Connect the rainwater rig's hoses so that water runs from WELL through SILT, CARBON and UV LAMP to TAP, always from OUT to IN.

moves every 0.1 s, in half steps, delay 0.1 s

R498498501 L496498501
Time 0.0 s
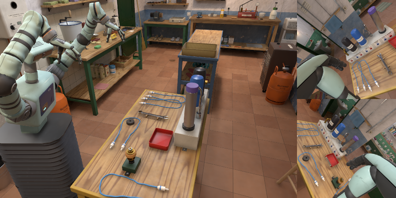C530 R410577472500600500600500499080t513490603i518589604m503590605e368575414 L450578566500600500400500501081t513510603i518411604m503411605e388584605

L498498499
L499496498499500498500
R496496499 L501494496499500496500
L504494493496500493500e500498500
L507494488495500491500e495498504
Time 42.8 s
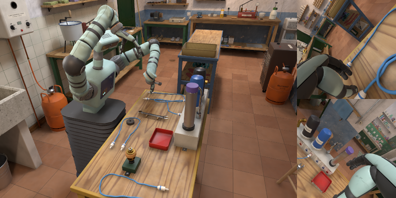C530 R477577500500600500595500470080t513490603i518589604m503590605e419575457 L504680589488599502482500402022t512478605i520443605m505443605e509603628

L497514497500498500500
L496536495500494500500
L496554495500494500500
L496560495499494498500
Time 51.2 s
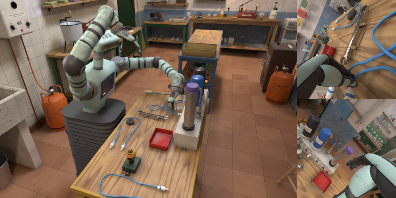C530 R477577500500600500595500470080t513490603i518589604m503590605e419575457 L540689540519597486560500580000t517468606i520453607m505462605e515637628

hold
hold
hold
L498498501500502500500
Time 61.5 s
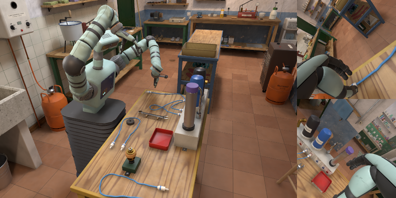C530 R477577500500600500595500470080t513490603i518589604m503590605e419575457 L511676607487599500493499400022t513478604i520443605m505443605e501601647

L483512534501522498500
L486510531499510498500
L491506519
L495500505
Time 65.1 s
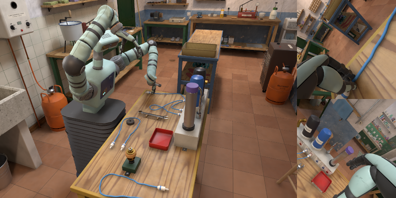C530 R477577500500600500595500470080t513490603i518589604m503590605e419575457 L507695613489599503475500403002t513471605i522456606m507457606e504610649

hold
Li493522488
hold
Li493522488
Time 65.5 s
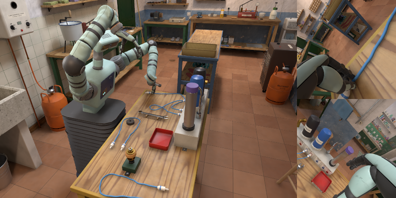C530 R477577500500600500595500470080t513490603i518589604m503590605e419575457 L507695613489599503475500403001t513470605i521455606m506457606e504610649

hold
hold
hold
L499478502
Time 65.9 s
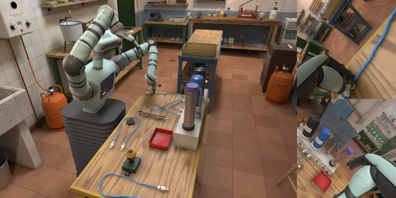C530 R477577500500600500595500470080t513490603i518589604m503590605e419575457 L507695613489599503475500403001t513470605i521455606m506457606e504610649

L500456500501498502500
L505450496501484502500
L509454495501472502500t505462479i494520490m497519488
L513462494501466502500t504468485i495516493m498515491
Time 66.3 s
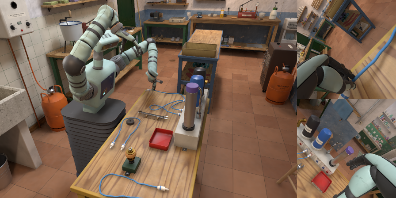C530 R477577500500600500595500470080t513490603i518589604m503590605e419575457 L508687613488599502482500402001t513470605i521455606m506457606e502606650

L514470492500464500500t502475491i496512495m498512494
L514474492501462502500i496512495
L514474492501462502500t502475490m498513493
L516474491501464502500t502475489i497514494
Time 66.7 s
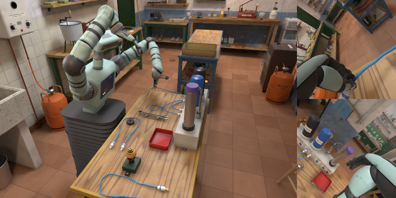C530 R477577500500600500595500470080t513490603i518589604m503590605e419575457 L512681611486599498510500401002t514470606i520454607m508457607e501605651

L516476491500464500500
L518478491500462500500
L518478491501462502500m499513493
L520480488499464502500t501472488i494513495m499514492
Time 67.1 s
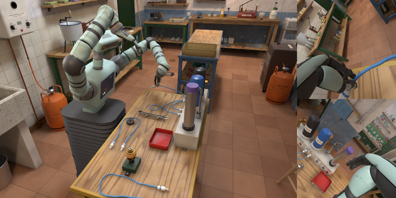C530 R477577500500600500595500470080t513490603i518589604m503590605e419575457 L516675609486599494541500409001t515470606i523456606m505457607e502605649

L520482488498464501500t500473489
L521484488500464500500t500472488
L521486488500464500500t500474490i494513495m497511494
L523488487498464501500t500471488i494514494m497512493
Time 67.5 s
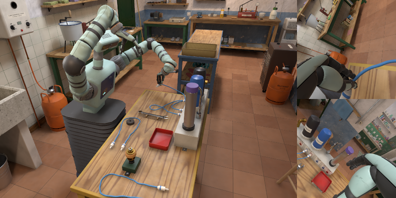C530 R477577500500600500595500470080t513490603i518589604m503590605e419575457 L522672606487599490565500424001t515470606i523455606m507459606e503606648

L523488487498462501500t500473490m497511494
L523490487498462501500t500473489
L523492487498464501500m497513493
L523494487498464501500t499472489
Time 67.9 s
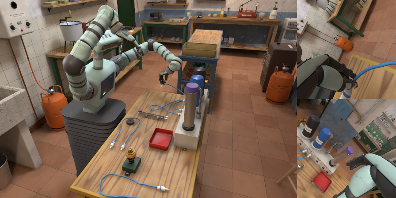C530 R477577500500600500595500470080t513490603i518589604m503590605e419575457 L528671603490598485584500445001t516470606i524456606m507458607e505609647

L523496487500462500500
L523496487500462500500
L523496487498464501500
L523498487498464499500
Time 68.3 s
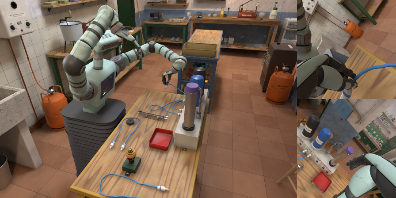C530 R477577500500600500595500470080t513490603i518589604m503590605e419575457 L534670600494598482596501471001t516470606i524456606m505457608e506612646

L523498487498464499500
L523500487498464499500
L523500487498462499500
L523502487498462501500e503512497
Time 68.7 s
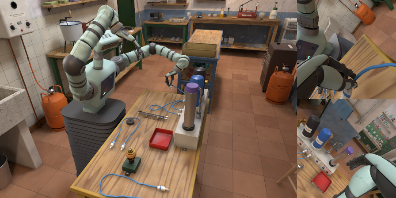C530 R477577500500600500595500470080t513490603i518589604m503590605e419575457 L540671597500598480600500499001t516470606i524456606m505458608e507616647

L521502488498464501500
L521504488498464499500
L521508488498462499500
L522510490499462498500
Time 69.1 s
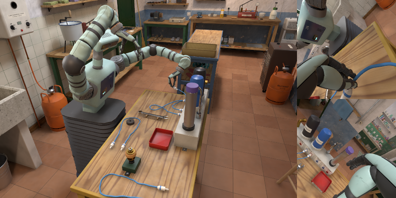C530 R477577500500600500595500469080t513490603i518589604m503590605e419575457 L545672595505598479597501523000t516470606i524455606m505458607e508618647

L522512490499464498500
L519516493498464499500
L515518494498462499500
L513518494498462499500
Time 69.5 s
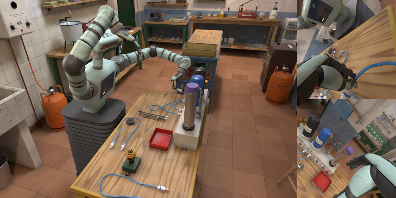C530 R477577500500600500595500470080t513490603i518589604m503590605e419575457 L550676593511598481587500550000t516470606i524455606m505458607e507622649

L513522494498464499500t500470488i492515494m498515491
L517530493499468498500t499472489i493514495m498514492
L519536493499472498500t500468486i492516493m498516490
L517536493499482498500t500464483i490517492m496517489
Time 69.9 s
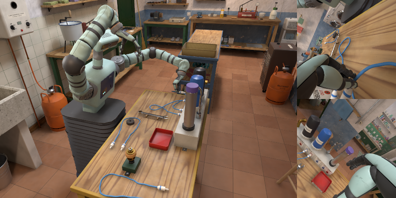C530 R477577501500600500595500470080t513490603i518589604m503590605e419575457 L554683592516597483571500571000t516470607i525456606m507458607e506625653

L513534494t501460480i490520491m496518488
L507520496t501467485i493519492m497514491
Lt500472489i493515494m498512493
hold
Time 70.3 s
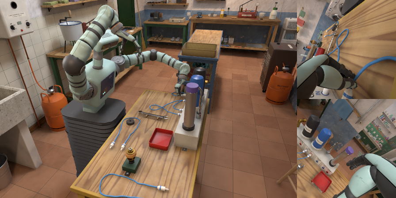C530 R477577500500600500595500470080t513490603i518589604m503590605e419575457 L557689591517597484567500574000t515469606i521454607m506460607e507629651

Li495516494
Li501516494
Lm499511493
hold
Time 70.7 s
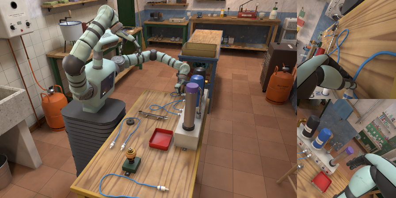C530 R477577500500600500595500470080t513490603i518589604m503590605e419575457 L557689591518597484567500574000t514469606i514455606m505461606e507629651

hold
hold
hold
hold
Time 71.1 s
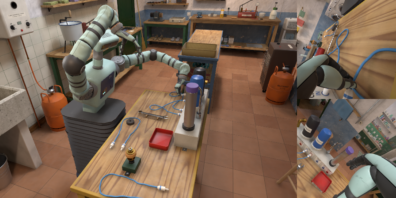C530 R477577500500600500595500470080t513490603i518589604m503590605e419575457 L557689591518597484567500574000t514469607i514455606m505461606e507629651

hold
hold
hold
hold
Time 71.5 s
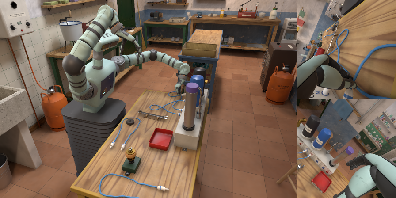C530 R477577500500600500595500470080t513490603i518589604m503590605e419575457 L557689591518597484567500574000t514469607i514455606m505461606e507629651

hold
hold
hold
hold
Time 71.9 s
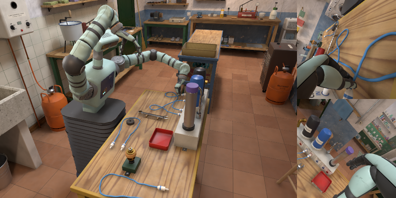C530 R477577500500600500595500470080t513490603i518589604m503590605e419575457 L557689591518597484567500574000t514470607i514455606m505461606e507629651

L497498490
L500500479
L502502477
L500502477
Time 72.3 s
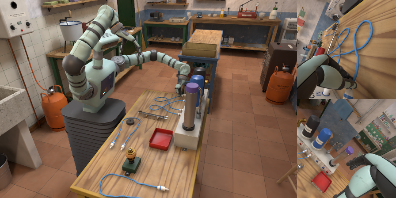C530 R477577500500600500595500470080t513490603i518589604m503590605e419575457 L558689587517597484567500574000t514470607i514455606m505461606e509630649

L498500486
hold
hold
L502496499
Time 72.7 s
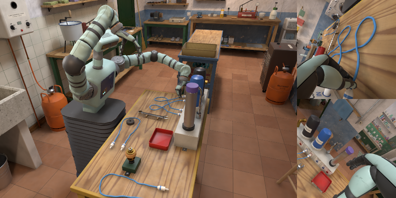C530 R477577500500600500595500470080t513490603i518589604m503590605e419575457 L558690586518597484567500574000t514470607i514455606m505461606e509631648

L505498496
L507498496
L507496496
L505496496
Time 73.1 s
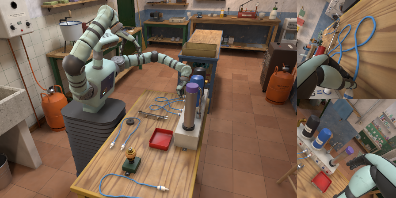C530 R477577500500600500595500470080t513490603i518589604m503590605e419575457 L560690585517597484567500574000t514470607i514455606m505461606e510631645

L504494499499500498500
L503492503
L504490507
L506490507t501470487i502517493m498512492
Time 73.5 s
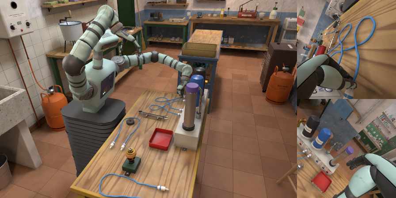C530 R477577500500600500595500470080t513490603i518589604m503590605e419575457 L561689585518597484567500574000t514469607i514455606m505461606e510631645

L508490506t502466484i501519492m498514491
L510490506t502462481i499521491m497516489
L512490505t501459478i496523489m497517488
L512488505t501456474i493524488m496519486
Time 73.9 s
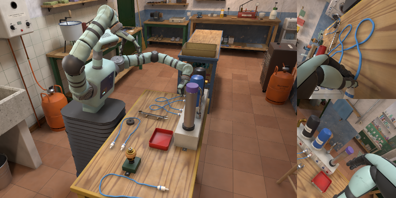C530 R477577500500600500595500470080t513490603i518589604m503590605e419575457 L562688587518597484567500574000t519469607i521455606m506461606e511631644

L514488504t500458476i492522489m497517488
L517492501t499462481i493520491m497515490
L515496496t497467485i494517492m498512492
L515498496t496472489i494515494m498510494
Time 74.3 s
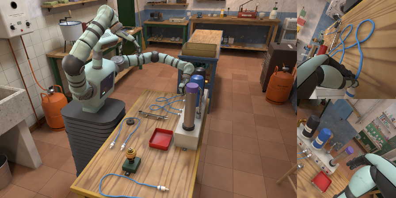C530 R477577500500600500595500470080t513490603i518589604m503590605e419575457 L564686587517597484567500574000t520469607i522455606m505462606e511631642

L519498495t495477492i495513495m499508495
L523500493t493483495i495510497m499506497
L525502493t492485496i494509497m499505497
hold
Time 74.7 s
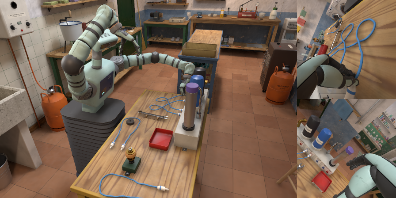C530 R476577501500600500595500470080t513490603i518589604m503590605e420575457 L566686587517597484567501574000t522468606i523454607m505459607e512631639

hold
L506502500t490487496i495512496m500509496
L497502503t490486496m500510496
L491502505t491484495i495513496m499510495
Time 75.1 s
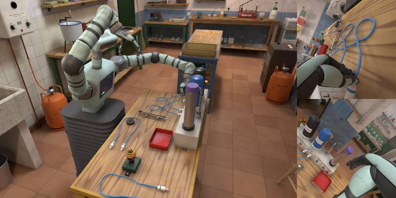C530 R476577500500600500595500470080t513490603i518589604m503590605e420575457 L566686587518597484567500574000t523467606i523453607m506458607e513631639

L490500507t491483494i495514495
L495500504t491481493m498509495
L502498501
L502498501t491484495i495511496m499507496
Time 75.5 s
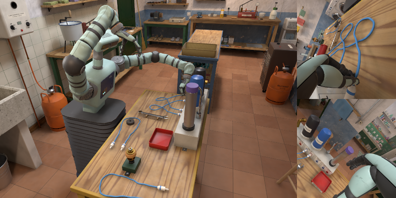C530 R477577500500600500595500469080t513490603i518589604m503590605e419575457 L565686587518597484567500574000t523468606i523454606m506460606e512631642

Lt490486496m498506497
hold
hold
L500496500m500506497
L498494499
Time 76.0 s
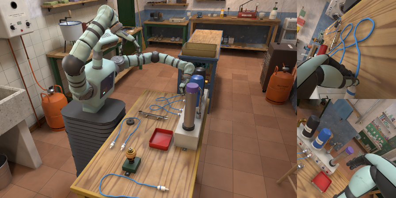C530 R477577500500600500595500470080t513490603i518589604m503590605e419575457 L565686587518597484567500574000t522468606i522454606m504460606e512631642

L499494498
L504496499
L508496498
L512496497
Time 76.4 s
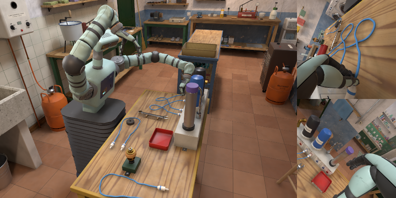C530 R477577501500600500595500470080t513490603i518589604m503590605e419575457 L565686587518597484567500574000t523468606i522454606m505460606e512631641

L515498494
L519500493
L526500490
L530500489
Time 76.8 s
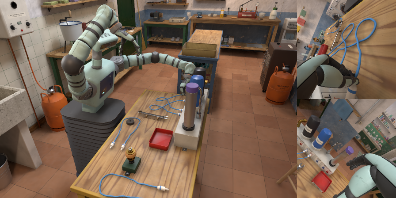C530 R476577501500600500595500470080t513490603i518589604m503590605e420575457 L566685586517597484567501574000t523467606i523454607m506458607e513631637

L527500492t489486496m499509496
L519502495t486487496m499510495
L504502501t485487497i495512496
L491502507t484486496i495513495m498511494
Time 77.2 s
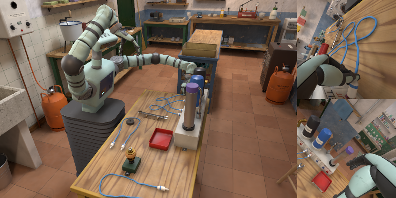C530 R476577500500600500595500470080t513490603i518589604m503590605e420575457 L568685585517597484567500574000t530463604i523454607m507457607e513632636

L488502508t485485495i495513495m497511494
L488498508t485483494
L493494506t486481493i496512495m497510494
L501496504t487480493i496512495
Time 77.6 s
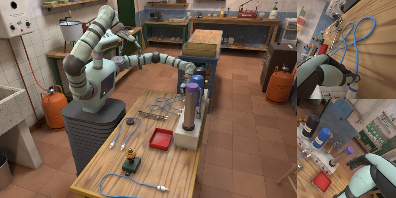C530 R478577500500600500595501469080t513490603i518589604m503590605e419575457 L566686586518597484567500574000t528465605i520457606m507459606e512631640

Lt487479492i496513495m497511494
L501498502t487478492
Lt488477491i497514494m498512493
Lt489475490m497512493
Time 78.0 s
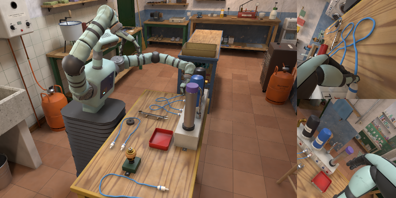C530 R477577500500600500595500470080t513490603i518589604m503590605e419575457 L566686586518597484567500574000t527465605i519458605m506460606e512631640

Lt489474490
Lt487473489i494513494m497513492
Lt487471488
L498498501500500500500t487471488i493514494
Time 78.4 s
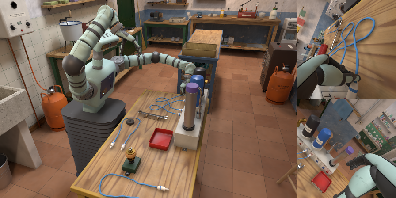C530 R477577500500600500595500470080t513490603i518589604m503590605e419575457 L566686586518597484567500574000t529465605i522458605m506460606e512631640

Lt488470486i494515493m497514491
Lt489469486
Lt489468485i493516492m497514491
Lt491468485
Lt490478491i497509496m499507494
Lt486497498i499496500m500492499
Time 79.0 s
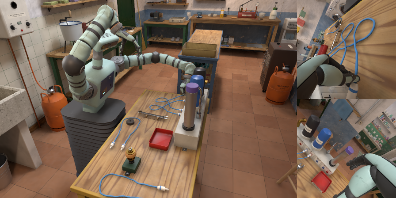C530 R477577500500600500595500470080t513490603i518589604m503590605e419575457 L566686585517597484568500574000t528465605i521458605m506461606e512631639

Lt485512500i500486501m501485500
L499496502t483514499i499486499m502482500
Lt481516499i500484499m502487500
Lt485513498m500494500
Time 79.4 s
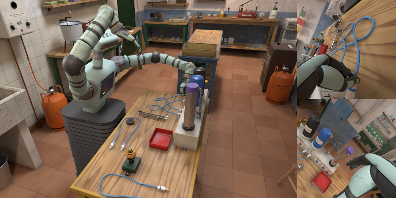C530 R477577501500600500595500470080t513490603i518589604m503590605e419575457 L566686586518597484567500574014t519474605i520447605m505446605e512631640

Lt489508497i500497500
L498496499i500501501
L496486501t500499500
L495476505t505496502m500501500
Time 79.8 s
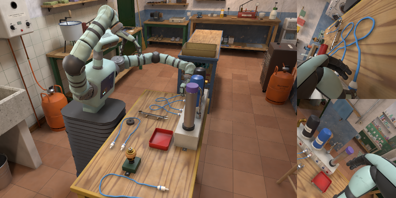C530 R477577500500600500595500469080t513490603i518589604m503590605e419575457 L566686586518597484567500574028t506483602i520442605m505443605e512630640

L486470510500498500500t506495503i500501500
L477474515t505496502
L481502514
L488528510
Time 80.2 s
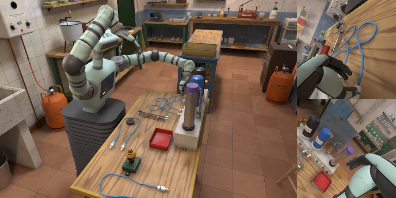C530 R477577500500600500595500470080t513490603i518589604m503590605e419575457 L564681588518597484567500575023t512479605i520443605m505444605e510628645

L493532504
L496522501
L496508499
hold
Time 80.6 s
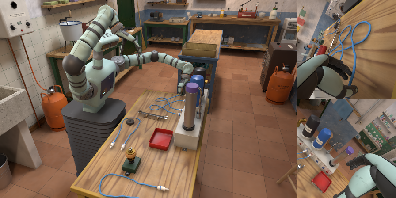C530 R477577500500600500595500470080t513490603i518589604m503590605e419575457 L563688589518597484567500575022t513478605i520443605m505444605e510631646

hold
Lt500497500i500503500m500502500
L498498501t500495500i500505500m500505500
Lt500495500i500505500
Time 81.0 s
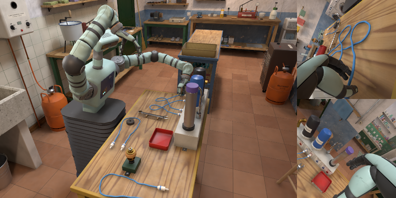C530 R477577500500600500595500470080t513490603i518589604m503590605e419575457 L563687589518597484567500575020t513477605i520444605m505444605e510631646

Lt500495500i500506500m500505500
Lt500495500i500506500m500505500
Lt500495500i500506500m500505500
Lt500495500i500507499m500505500
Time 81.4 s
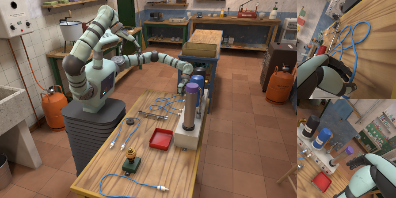C530 R477577500500600500595500470080t513490603i518589604m503590605e419575457 L563688589518597484567500575010t513472605i520449606m505450605e510631646

Lt500494500i500508499m500505500
Lt500493499i499509499m500505500
Lt500496499i499504499m500505500
Lt500497499i498503499m500506500
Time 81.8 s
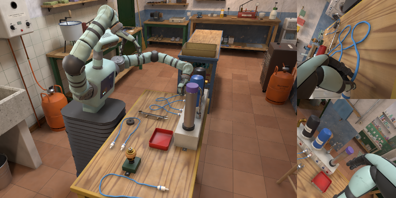C530 R477577500500600500595500470080t513490603i518589604m503590605e419575457 L563687589518597484567500575004t512470606i521452607m505455606e510631646

Li499502498m500506499
Lt501486496i498510497m500504497
Lt503469487i496518493m499511492
Lt506457475i493524488m497517487
